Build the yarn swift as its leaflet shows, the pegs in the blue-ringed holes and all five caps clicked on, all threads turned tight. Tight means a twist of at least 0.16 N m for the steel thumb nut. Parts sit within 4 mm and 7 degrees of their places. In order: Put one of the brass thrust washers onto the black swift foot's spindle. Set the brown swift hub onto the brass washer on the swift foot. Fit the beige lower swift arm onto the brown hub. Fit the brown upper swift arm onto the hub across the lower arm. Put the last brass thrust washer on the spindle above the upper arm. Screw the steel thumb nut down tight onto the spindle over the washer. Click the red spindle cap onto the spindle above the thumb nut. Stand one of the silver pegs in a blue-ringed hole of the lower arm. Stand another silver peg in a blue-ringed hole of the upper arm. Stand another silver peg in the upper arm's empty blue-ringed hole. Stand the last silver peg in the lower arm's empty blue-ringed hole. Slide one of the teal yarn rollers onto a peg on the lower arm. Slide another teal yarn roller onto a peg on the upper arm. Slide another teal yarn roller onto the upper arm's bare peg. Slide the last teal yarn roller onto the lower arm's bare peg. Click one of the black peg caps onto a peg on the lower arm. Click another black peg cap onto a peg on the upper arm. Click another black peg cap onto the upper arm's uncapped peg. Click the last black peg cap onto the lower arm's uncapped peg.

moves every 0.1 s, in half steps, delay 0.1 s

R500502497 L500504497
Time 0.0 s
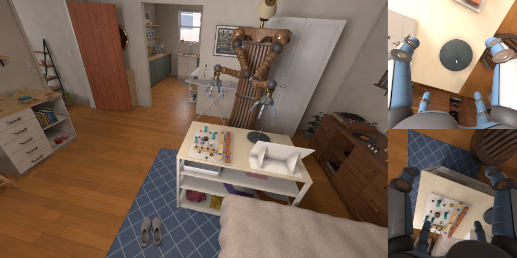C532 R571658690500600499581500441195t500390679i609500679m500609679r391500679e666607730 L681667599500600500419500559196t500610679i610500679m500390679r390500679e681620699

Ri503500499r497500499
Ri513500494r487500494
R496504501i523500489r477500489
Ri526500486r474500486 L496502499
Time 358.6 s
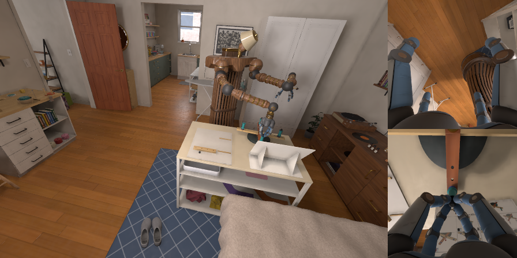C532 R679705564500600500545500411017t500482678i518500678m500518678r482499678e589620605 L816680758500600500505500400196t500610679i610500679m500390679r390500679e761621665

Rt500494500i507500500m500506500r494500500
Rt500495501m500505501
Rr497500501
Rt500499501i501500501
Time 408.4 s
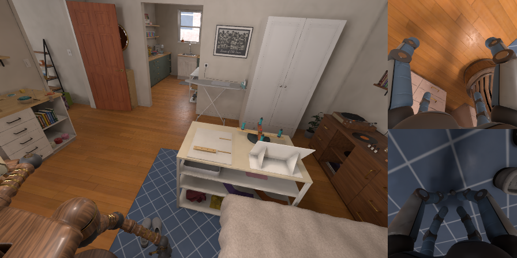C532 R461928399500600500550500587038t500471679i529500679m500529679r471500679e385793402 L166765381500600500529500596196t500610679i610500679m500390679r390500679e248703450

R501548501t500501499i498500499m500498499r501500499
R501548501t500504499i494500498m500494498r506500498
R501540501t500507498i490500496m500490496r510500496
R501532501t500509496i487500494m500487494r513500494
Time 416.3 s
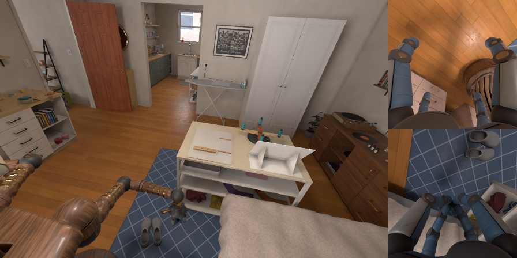C532 R488802412500600500549500587012t500484679i515500679m500515679r483500678e392746444 L166764381500600500529500596196t500610679i610500679m500390679r390500679e247703450

R503480500e484470501 L501476501e475476494
R503474500e484464501 L503470503e475470494
R501466501e486456503 L503462503e475464494
R501460501e484454504 L501456501e473458493
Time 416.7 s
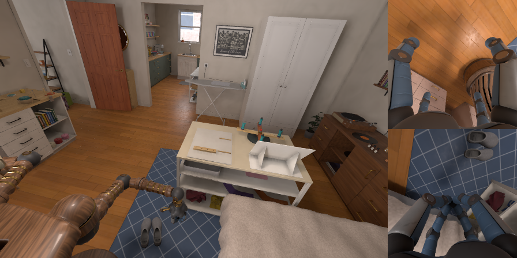C532 R488795412500600500549500587012t500484679i515500679m500515679r483500678e392739444 L166757381500600500529500596196t500610679i610500679m500390679r390500679e248696450

R501454501e486452503 L501452501e472456494
R503454503e486450503 L503450503e473456493
R503458503e486450503 L503454503e473456493
R501460501e486452503 L501456501e472458494
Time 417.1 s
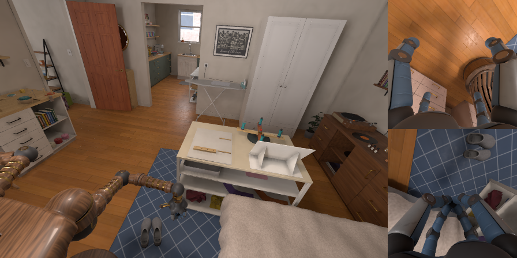C532 R488784412500600500549500587012t500484679i515500679m500515679r483500678e392729444 L166746381500600500529500596196t500610679i610500679m500390679r390500679e248686450

R501462501e484454501 L501458501e470460493
R501462501e484454501 L501460501e472458494
R503462503e484454501 L503460503e472458494
R503460503e484452501 L503458503e472458494
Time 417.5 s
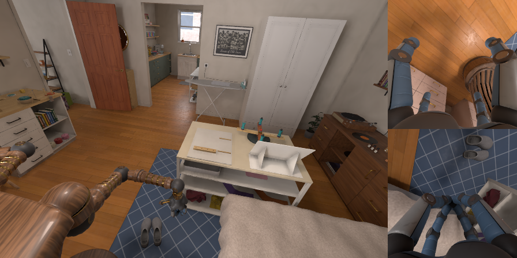C532 R487775412500600500549500587012t500484679i515500679m500515679r483500678e392720444 L166737381500600500529500596196t500610679i610500679m500390679r390500679e248676450

R503460500e483452503 L503456503e470458493
R503462500e483452503 L501460501e470460493
R501462501e483454503 L501458501e470460493
R503464503e483456503 L503460503e470460493
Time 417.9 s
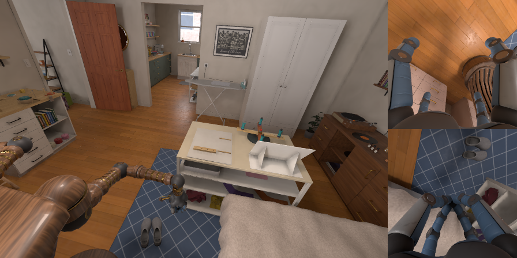C532 R487765412500600500549500587012t500484679i515500679m500515679r483500678e392710445 L166727381500600500529500596196t500610679i610500679m500390679r390500679e248667450

R503466503e482456501 L503462503e470462493
R503462503e482454501 L503460503e470460493
R501458501e482452501 L501456501e469456491
R501462501e482452501 L500458503e469456491
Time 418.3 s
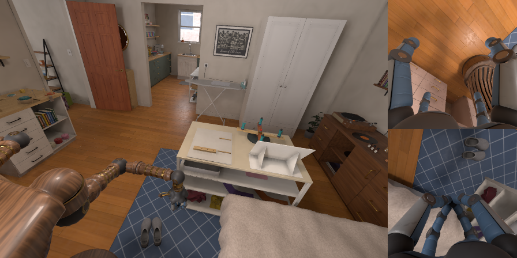C532 R487756412500600500549500587012t500484679i515500679m500515679r483500678e392701444 L166718381500600500529500596196t500610679i610500679m500390679r390500679e248657450

R501462501e482452501 L501458504e470458493
R504460501e483452503 L503458503e470458493
R504460501e483452503 L503456503e468458493
R503460503t500513493i483499490m500483490r516497491e482454501 L503458503e468458493
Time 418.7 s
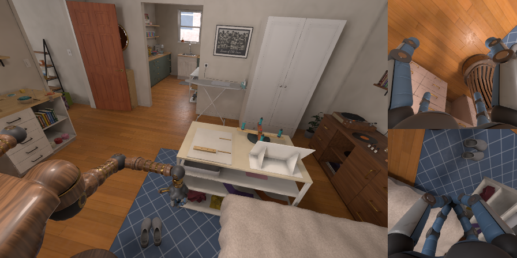C532 R488746412500600500549500587012t500484679i515500679m500515679r483500678e393691444 L166708381500600500529500596196t500610679i610500679m500390679r390500679e248648450

R501458501e480452503 L503456503e468456493
R501460501e480454503 L501458501e468458493
R503464503e482456501 L501460501e468460493
R503464503e482456501 L503460503e468460493
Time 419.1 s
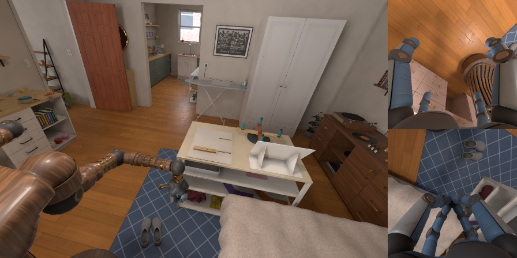C532 R487737412500600500549500587012t500484679i515500679m500515679r483499678e393682444 L165699381500600500529500596196t500610679i610500679m500390679r390500679e248638450

R503466503e482456501 L503462503e468462493
R504464501e480456503 L503460503e468462493
R504464501e480456503 L503462503e466462491
R501464501e479456501 L503462503e466460491
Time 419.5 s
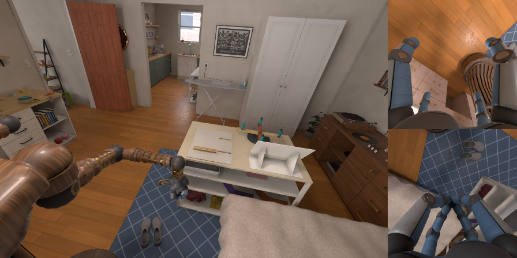C532 R488728412500600500549500587012t500484679i515500679m500515679r483499678e393673445 L166690381500600500529500596196t500610679i610500679m500390679r390500679e248629450

R501464501e479456501 L503462503e466460491
R503466503e479456501 L503464503e466462491
R503474503e477460500 L503470503e466466491
R503482503e477468500 L503478503e466474491
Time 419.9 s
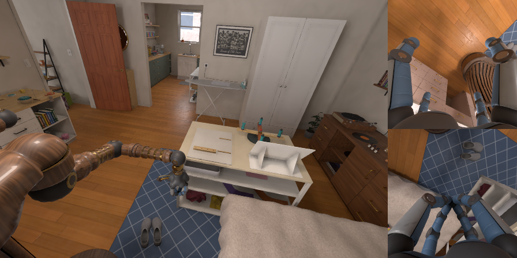C532 R487720412500600500549500587012t500484679i515500679m500515679r483499678e393664444 L166682381500600500529500596196t500610679i610500679m500390679r390500679e248621450

R504488501e479480501 L501486504e466484491
Re479490501 L501492504
hold
Rm502484490 L503500503
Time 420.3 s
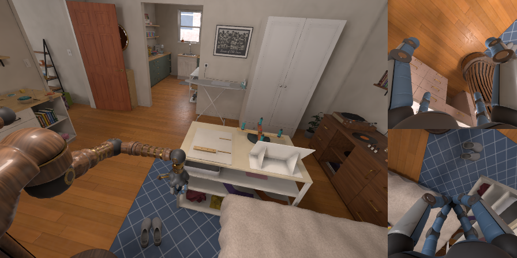C532 R488718412500600500549500587012t500484679i515500679m500515679r483499678e393662444 L166680381500600500529500596196t500610679i610500679m500390679r390500679e249619450

hold
hold
hold
B501501499
B503503497
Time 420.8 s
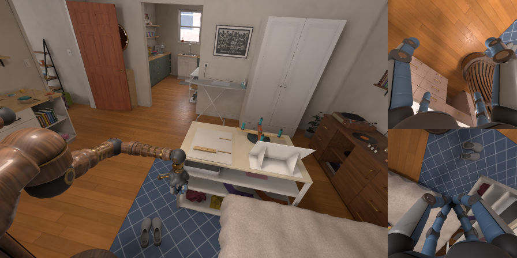C532 R488718412500600500549500587012t500484679i515500679m500515678r483499678e393662444 L165680381500600500529500596196t500610679i610500679m500390679r390500679e248619451

B507505494
B510507492
B514510489
B517513486
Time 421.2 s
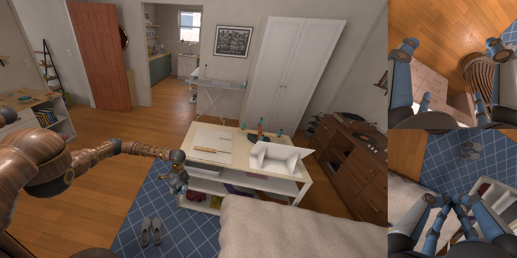C532 R487718412500600500551500586012t500484679i515500679m500515678r483499678e392662447 L164680388500600500531500595196t500610679i610500679m500390679r390500679e249619457

Rt500514492m501484492 B520516483
B523518481
B527520478
R503504503 B530522475
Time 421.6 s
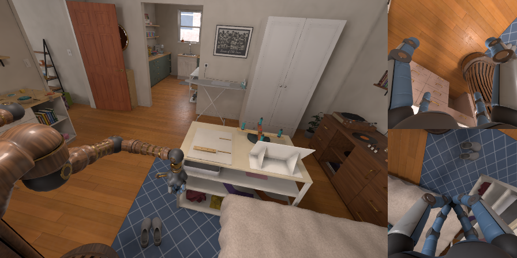C532 R484718413500600500555500583012t500484679i515500679m500515679r483499678e392662453 L161680406500600500536500593196t500610679i610500679m500390679r390500679e249619471

B533524473
B535526471
B538528469
B541529466
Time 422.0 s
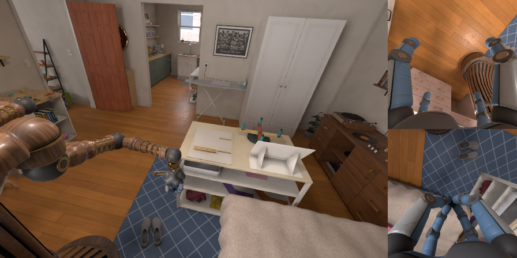C532 R480718415500600500562500578012t500484679i515500679m500515679r483499678e392662463 L158680435500600500544500590196t500610679i610500679m500390679r390500679e251619493

B543531464
B545533463
B548534462
B551535461
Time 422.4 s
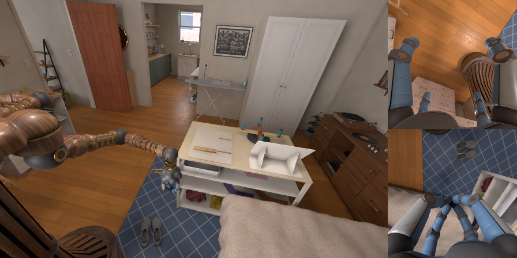C532 R476718416500600500571500571012t500484679i515500679m500515679r483499678e394662473 L157680474500600500554500584196t500610679i610500679m500390679r390500679e258618521

B554537461
B553538457
B552537454
B553537454
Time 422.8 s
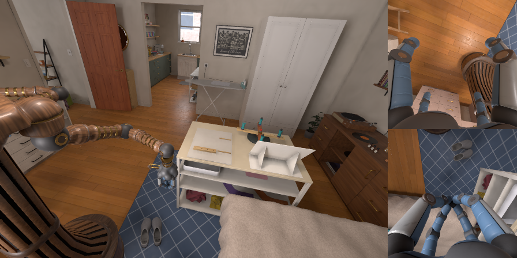C532 R471718422500600500579500562012t500484679i515500679m500515679r483499678e400662487 L163680518500600500564500577196t500610679i610500679m500390679r390500679e268617553

B554538454
B555540454
B556541454
B557542454
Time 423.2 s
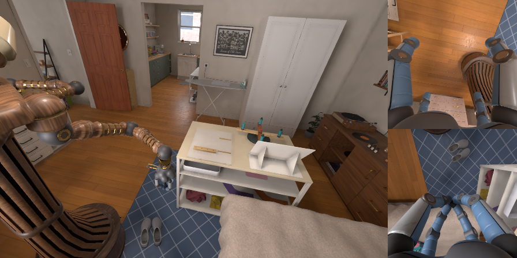C532 R467718423500600501587500550012t500484679i515500679m500515679r483499678e402662503 L175679561500600501574500567196t500610679i610500679m500390679r390500679e283619584

B558542453
B557540453
B556539454
B556538456
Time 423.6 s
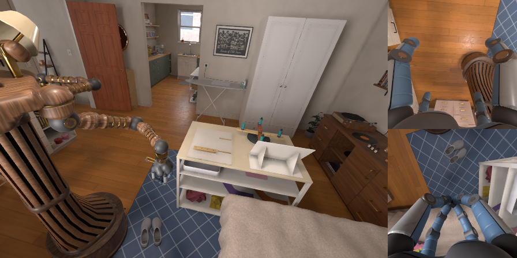C532 R462718431500600500593500537012t500484679i515500679m500515679r483499678e410662515 L192681610500600499583500556196t500610679i610500679m500390679r390500679e303618613

B555538456
B553537457
B552537457
B550536458
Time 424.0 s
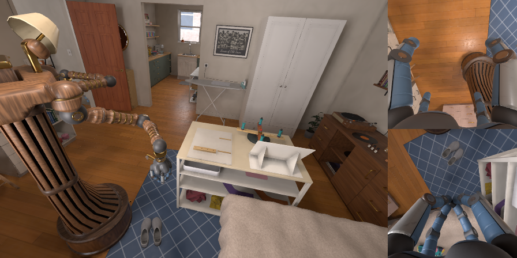C532 R459718435500600500597500524012t500484679i515500679m500515679r483499678e419662527 L216679648500600500590500544196t500610679i610500679m500390679r390500679e326619638

B549536460
B547534461
B545532463
Rm501484490r515498492 B542531465
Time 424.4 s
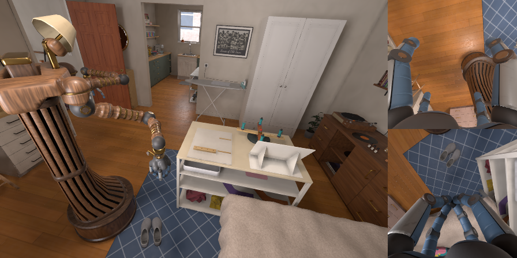C532 R456718441500600500599500512012t500484679i515500679m500515679r483499678e428662536 L241680683500600500594500533196t500610679i610500679m500390679r390500679e349619658

B540529467
B537527469
B535525471
B532523473
